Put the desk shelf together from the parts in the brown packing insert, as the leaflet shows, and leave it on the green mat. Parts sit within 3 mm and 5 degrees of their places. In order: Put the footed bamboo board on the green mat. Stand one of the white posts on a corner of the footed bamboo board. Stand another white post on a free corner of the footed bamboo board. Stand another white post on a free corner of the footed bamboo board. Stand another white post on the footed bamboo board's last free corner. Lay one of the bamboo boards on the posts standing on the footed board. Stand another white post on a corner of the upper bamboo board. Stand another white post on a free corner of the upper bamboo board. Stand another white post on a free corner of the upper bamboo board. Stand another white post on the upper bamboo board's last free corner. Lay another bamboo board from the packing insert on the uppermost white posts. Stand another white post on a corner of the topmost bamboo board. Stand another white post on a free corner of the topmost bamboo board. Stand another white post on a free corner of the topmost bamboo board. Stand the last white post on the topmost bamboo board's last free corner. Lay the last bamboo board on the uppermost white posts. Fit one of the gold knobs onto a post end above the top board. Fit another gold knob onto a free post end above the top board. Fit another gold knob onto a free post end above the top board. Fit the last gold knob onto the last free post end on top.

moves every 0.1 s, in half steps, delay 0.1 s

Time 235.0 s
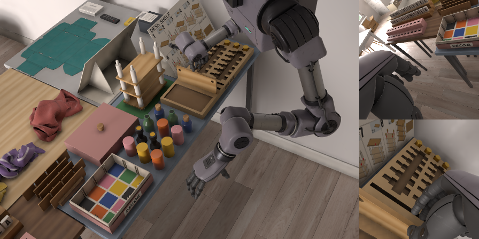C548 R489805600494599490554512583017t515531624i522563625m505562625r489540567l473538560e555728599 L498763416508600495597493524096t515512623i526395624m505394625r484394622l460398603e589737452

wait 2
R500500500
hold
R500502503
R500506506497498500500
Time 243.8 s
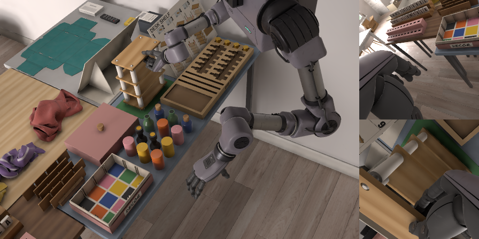C548 R434775594414494550497600507004t515537624i521556625m505555625r488542557l472540551e535728611 L498763416508600496597493524096t515512623i526395624m505394625r484394622l460398603e589737452

R500508500
R500508500
R500510500
R500510500
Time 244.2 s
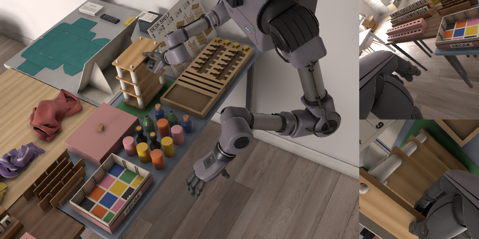C548 R434777594414494550497600507004t515537624i521556625m505555625r488542557l472540551e535729610 L498763416508600496597493524096t515512623i526395624m505394625r484394622l460398603e589737452

R500508500
hold
R500500500
hold
hold
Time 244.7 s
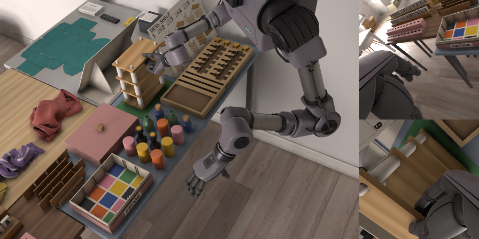C548 R433778594414494550497600507004t515536624i521555625m505555625r488542557l472540551e536729609 L498763416508600496597493524096t515512623i526395624m505394625r484394622l460398603e589737452

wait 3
Rt504526489i499485494m500488494r500501499
Rt501510497i500494498m500495498
Rt500499500i500501500m500501500r500499500
Rr500499501
Ri500501500
Rt500500499m500501500
Rt500498500i500502500m500503500
Rt500494500i501507500m500508500r500499502l500499502
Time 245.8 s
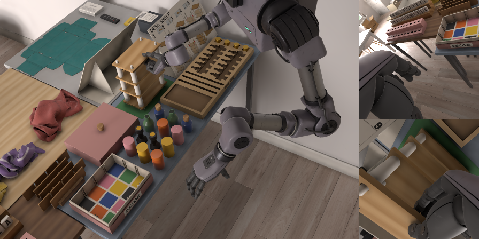C548 R433778594414494550497600507009t515533624i521557626m505557625r488542557l472540551e536729609 L498763416508600496597493524096t515512623i526395624m505394625r484394622l460398603e589737452

Rt500491500i501511499m500510500r500499505l500499504
Rt500490500i501512500m500511500r500498506l500498505
Rt500490500i501511500m500511500r500499506l500499505
Ri501508500m500509500l500499504
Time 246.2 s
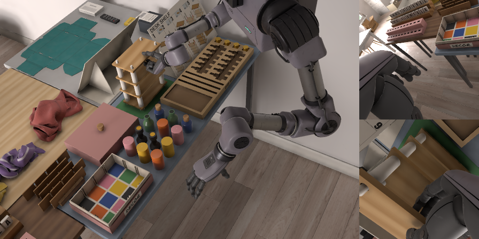C548 R433778594414494550497600507028t515525624i522568625m505567625r489541561l473538555e536729609 L498763416508600496597493524096t515512623i526395624m505394625r484394622l460398603e589737452

Rr500500503
Ri500502500
R501500499
R513500493
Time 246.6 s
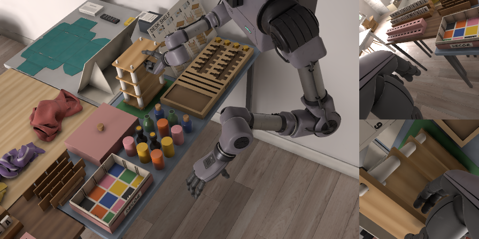C548 R433778594414494550497600507043t515518624i523576625m505576625r489540566l473537559e536729609 L498763416508600496597493524096t515512623i526395624m505394625r484394622l460398603e589737452

R527500485
R539500480
R544502480
R560516496504494502500
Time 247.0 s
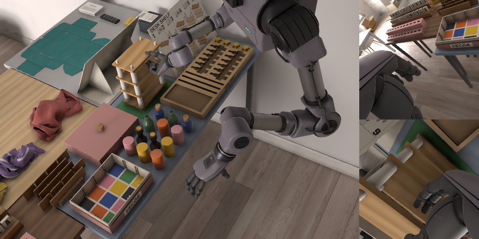C548 R439778591414494550497600507043t515518624i523576625m505576625r489540566l473537559e541729606 L498763416508600496597493524096t515512623i526395624m505394625r484394622l460398603e589738452

R573530519510484502500
R579546555514474500500
R575556580514466500500
R566556594514462498500
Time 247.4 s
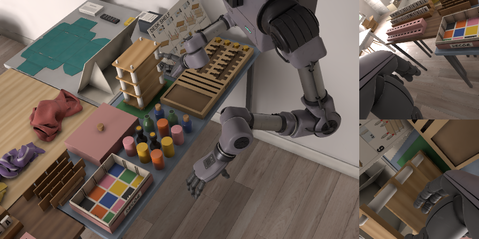C548 R453784594409490540495599513043t515518624i523576625m505576625r489540566l473537559e555723608 L498763416508600496597493524096t515512623i526395624m505394625r484394622l460398603e589737452

R565558601512460492500
R562556604509460486500
R559552604509460480500
R556550604509460472500
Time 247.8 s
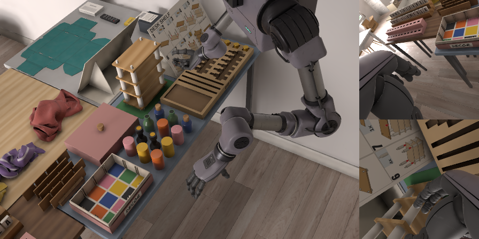C548 R467797614401493510495598520043t515518624i523576625m505576625r489540566l473537559e557709622 L498763416508600496597493523096t515512623i526395624m505394625r484394622l460398603e589737452

R553548606510462466500
R550544606511464462500
R551542603513466458500
R551538603516470452500
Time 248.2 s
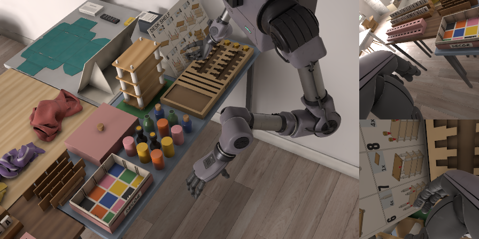C548 R480808636403517481512595527043t515518624i523576625m505576625r489540566l473537559e553700631 L498763416508600496597493524096t515512623i526395624m505394625r484394622l460398603e589737452

R549534605520474448500
R541524588520478454500e475492515
R533514565518484464500
R531512550518488469500
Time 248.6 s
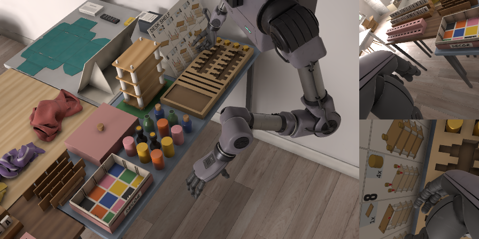C548 R491816656422553466537582544043t515518624i523576625m505576625r489540566l473537559e546696636 L498763416508600496597493524096t515512623i526395624m505394625r484394622l460398603e589738452

R529508555521488467500
R538502563530486458500
R550496571537486452500
R554488570543486452500
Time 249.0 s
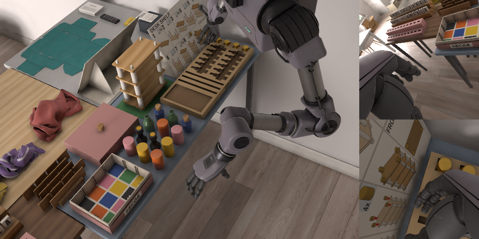C548 R500818669444577470552561560043t515518624i523576625m505576625r489540566l473537559e545696637 L498763416508600496597493524096t515512623i526395624m505394625r484394622l460398603e589738452

R556484563545484455500
R561486556547482459500
R555498544541486467500
R540524525528490477500
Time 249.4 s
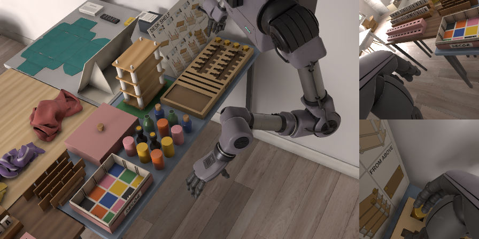C548 R514816684477597495557518580043t515518624i523576625m505576625r489540566l473537559e546697636 L498763416508600496597493524096t515512623i526395624m505394625r484394622l460398603e589738452

R522544509513494488500
R510548499
R503536497501498499500
R500518497
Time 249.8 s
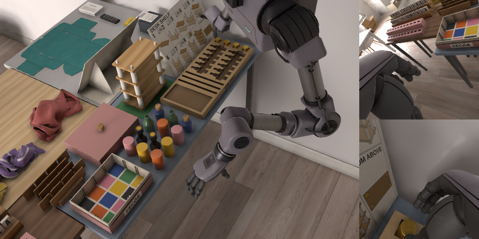C548 R521823688488599507554500584043t515518624i523576625m505576625r489540566l473537559e545710628 L498763416508600495597493524096t515512623i526395624m505394625r484394622l460398603e589738452

R499504499
hold
hold
R499502499
R499506499
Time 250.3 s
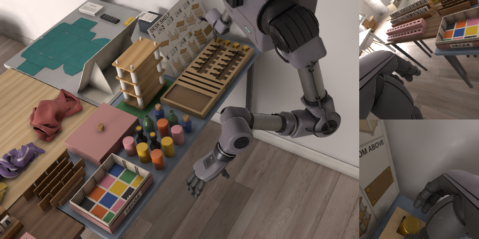C548 R521825688489599507553500584043t515518624i523576625m505576625r489540566l473537559e544712626 L498763416508600496597493524096t515512623i526395624m505394625r484394622l460398603e589738452

R499508499500502500500
R500510500
R499510501
R500510500
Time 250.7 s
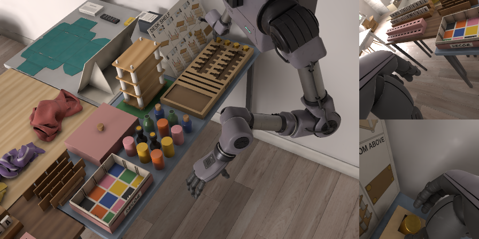C548 R520826688489599508554500584043t515518624i523576625m505576625r489540566l473537559e543714624 L498763416508600496597493524096t515512623i526395624m505394625r484394622l460398603e589738452

R499510499
R500510500
R500510500
R500510500
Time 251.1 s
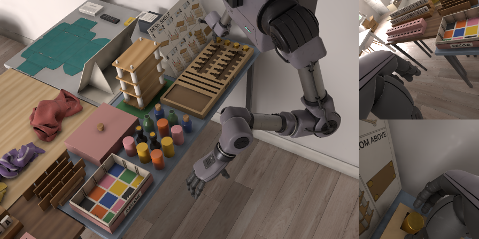C548 R520829688489599507554500584043t515518624i523576625m505576625r489540566l473537559e541717622 L498763416508600496597493524096t515512623i526395624m505394625r484394622l460398603e589738452

R500508500
R500504500
R500502500
hold
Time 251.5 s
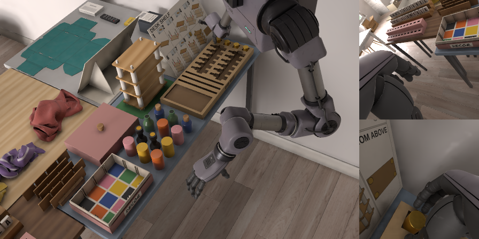C548 R520831688489599507554500584043t515518624i523576625m505576625r489540566l473537559e540719621 L498763416508600496597493524096t515512623i526395624m505394625r484394622l460398603e589738452

hold
Rt500503500i500498500m500498500
Rt500506500i499494500m500494500
Rt500509500i499491500m500491500
Rt500509500i499490500m500490500
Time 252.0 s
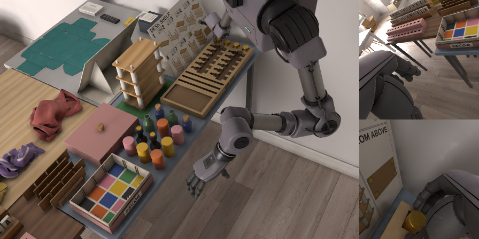C548 R520831688489599508554500584038t515521624i523573625m505574625r489540566l473537559e540719621 L498763416508600496597493524096t515512623i526395624m505394625r484394622l460398603e589738452

Rt500503500i500499500m500499500
Rt501508498i500497499m500498499r500500498l500501498
Rt502515496i500494498m500495498r500500497l500500497
Ri499492498m500493498r500500497
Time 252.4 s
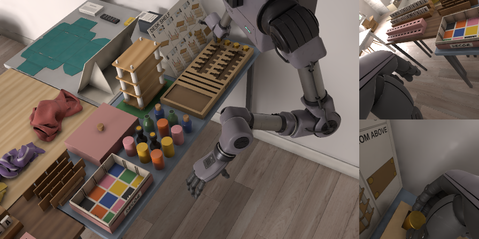C548 R520831688489599508554500584026t515527624i522568625m505568625r489540566l473538559e540719621 L498763416508600496597493524096t515512623i526395624m505394625r484394622l460398603e589738452

Rt501514496i499491498m500492497r500500497l500500498
Rr500500497l500500498
Rr500500497l500500498
Rt502515496m500493498r500500497l500500498
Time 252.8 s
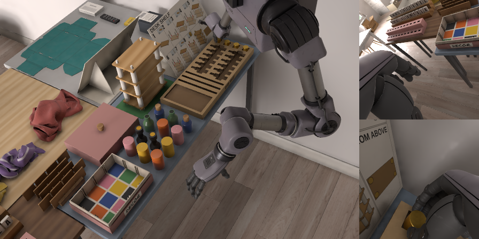C548 R520831688489599508554500584023t515529624i522567625m505567625r489540561l473538555e540719621 L498763416508600496597493524096t515512623i526395624m505394625r484394622l460398603e589738452

R500494500
R500478500r500501497l500501498
R497462500
R492450497501498501500
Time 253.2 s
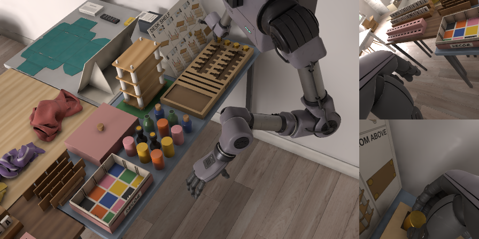C548 R520829688489599508554500584023t515529624i522567625m505567625r489540558l473538553e542717623 L498763416508600496597493524096t515512623i526395624m505394625r484394622l460398603e589738452

R476444487503496500500r500501499l500501499
R454438466503492497500
R432436446504490496500
R423442433504488496500
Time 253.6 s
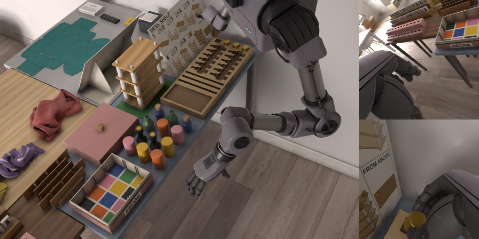C548 R515816684489599509552498586023t515529624i522567625m505567625r488542556l472539552e547703632 L498763416508600496597493524096t515512623i526395624m505394625r484394622l460398603e589738452

R420448427504486496500
R419448423504484499500
R420448424504486499500
R420446421504486499500
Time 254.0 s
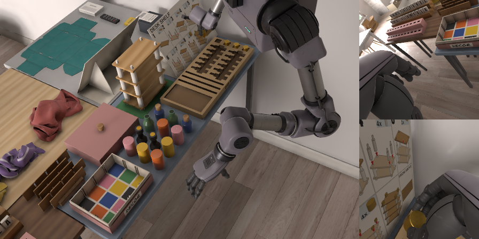C548 R498804669490599512543493590023t515529624i522567625m505567625r488542556l472539551e543695638 L498763416508600496597493524096t515512623i526395624m505394625r484394622l460398603e589738452

R422444425503484500500
R423442424503484500500
R426442427501484501500
R426438424501484501500
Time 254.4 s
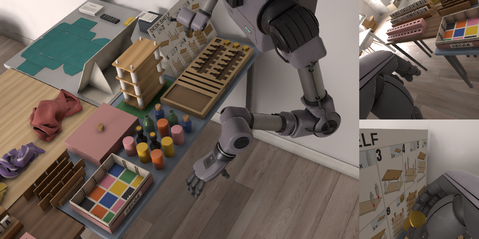C548 R481791653490598514532490594023t515529624i522567625m505567625r488542556l472539551e536693641 L498763416508600496597493524096t515512623i526395624m505394625r484394622l460398603e589738452

R427436428500484503500
R427436428499484501500
R427432428497484503500
R430432429497484503500
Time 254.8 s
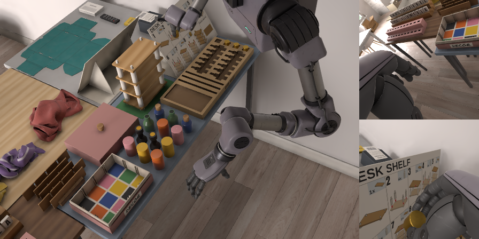C548 R465777637487598513521490597023t515529624i522567625m505567625r488542556l472539551e527693642 L498763416508600496597493524096t515512623i526395624m505394625r484394622l460398603e589738452

R433432431494484503500
R439436429491484503500
R445448436490486501500
R465484448489490497500
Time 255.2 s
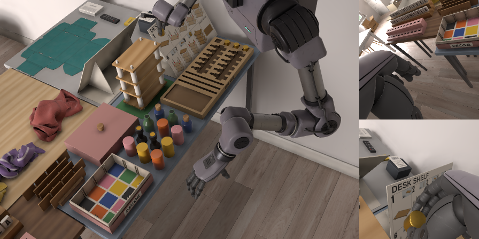C548 R450762621484598507509494599023t515529624i522567625m505567625r488542556l472539551e519697641 L498763416508600496597493524096t515512623i526395624m505394625r484394622l460398603e589738452

R483512464492494494500
R495526483
R499526496
R501516501
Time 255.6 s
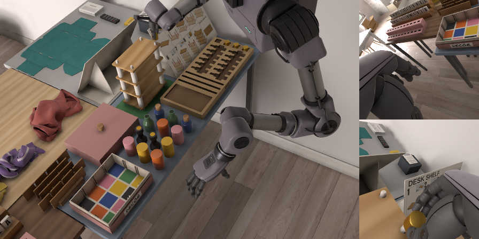C548 R445762613486599500504500600023t515529624i522567625m505567625r488542556l472539551e521714629 L498763416508600495597493524096t515512623i526395624m505394625r484394622l460398603e589738452

hold
hold
hold
R499500501
R496502501
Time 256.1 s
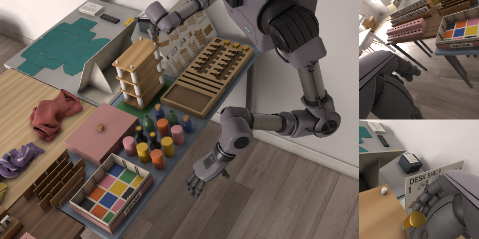C548 R446764613486599501504500600023t515529624i522567625m505567625r488542556l472539551e523716627 L498763416508600496597493524096t515512623i526395624m505394625r484394622l460398603e589738452

R496506501501500499500
R496506501
R496506501
R497508503
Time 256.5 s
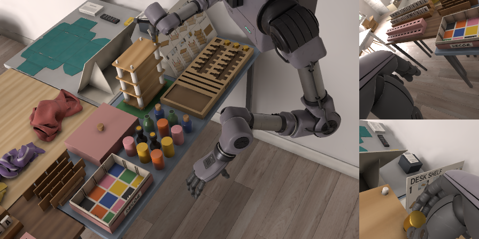C548 R445765613487599501504499600023t515529624i522567625m505567625r488542556l472539551e523718625 L498763416508600496597493524096t515512623i526395624m505394625r484394622l460398603e589738452

R500510500
R500510500
R500510500
R500510500
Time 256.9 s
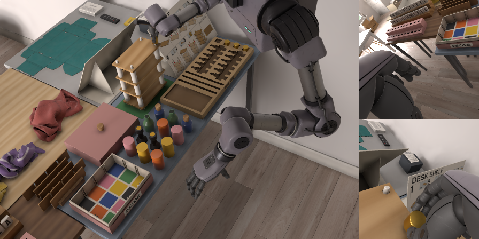C548 R444767613487599501504499600023t515529624i522567625m505567625r488542556l472539551e524719624 L498763416508600496597493524096t515512623i526395624m505394625r484394622l460398603e589738452

R500512500
R500512500
R500508500
hold
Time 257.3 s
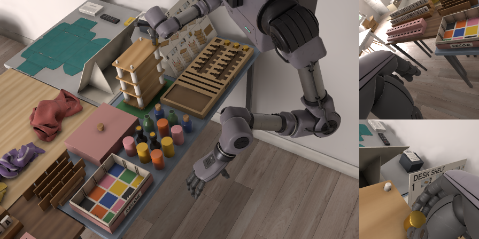C548 R444770613487599501504499600023t515529624i522567625m505566625r488542556l472539551e525721621 L498763416508600496597493524096t515512623i526395624m505394625r484394622l460398603e589738452

R500504500
hold
R500500500
hold
hold
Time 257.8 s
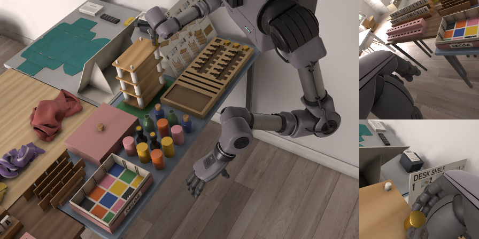C548 R444770613487599501504499600023t515529624i522567625m505566625r488542556l472539551e525722621 L498763416508600496597493524096t515512623i526395624m505394625r484394622l460398603e589738452

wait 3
Rt501512497i500493498m500494498r500501500l500501499
Rt500504499i500497499m500498499l500501500
Rt500499500i500501500m500501500r500499500l500499500
Rr500499500l500499501
Ri500501500m500501500
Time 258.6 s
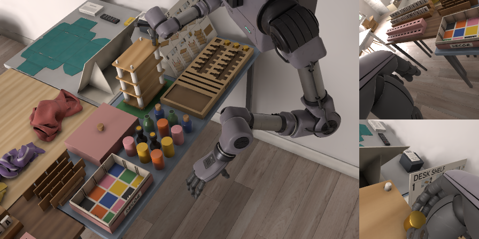C548 R444770613487599501504499600026t514527624i522568625m505567625r488542556l472539551e525722621 L498763416508600496597493524096t515512623i526395624m505394625r484394622l460398603e589738452

Rt500499500i500501500m500501500
Rt500498500i500503500m500503500
Rt500493500i501506500m500506500r500499502l500500502
Rt500492500i501507500m500507500r500499505l500499504
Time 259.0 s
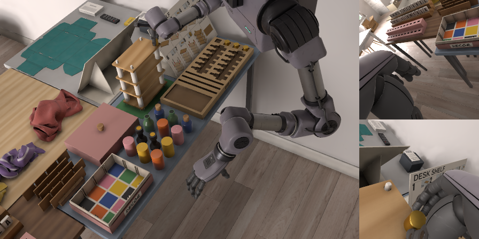C548 R444770613487599501504499600030t514525624i523570625m505570625r488542556l472539552e525722621 L498763416508600496597493524096t515512623i526395624m505394625r484394622l460398603e589738452

Rr500498506l500499505
Rr500499506l500499504
Rr500500505l500499503
R500498500l500500502
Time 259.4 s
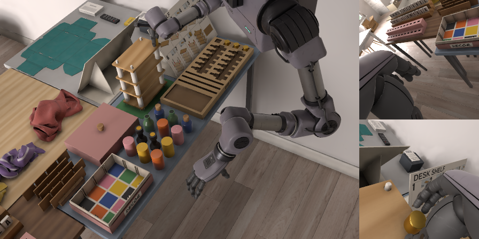C548 R444770613487599501504499600043t514518624i523576625m505576625r489539563l473538557e525722621 L498763416508600496597493524096t515512623i526395624m505394625r484394622l460398603e589738452

R500484500
R501470501r500500501l500500501
R517466509501500501500
R539474515500502503500
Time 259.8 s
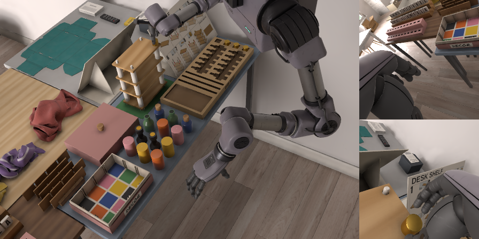C548 R445766614486599501504499600043t514518624i523576625m505576625r489540566l473538559e523719624 L498763416508600496597493524096t515512623i526395624m505394625r484394622l460398603e589738452

R566502526500508497500
R584532539500518489500
R588554547502526484500
R585562555502528484500
